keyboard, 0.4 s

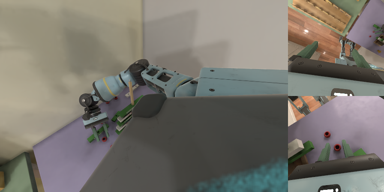R -217 512 208, 32 69 -65, -89 0 -45, 38. L -385 1 -270, 0 100 0, 46 0 89, 110. Base. Head -63 45. Camera 549, 0 71 71, 100 0 0

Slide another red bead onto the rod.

R> f17
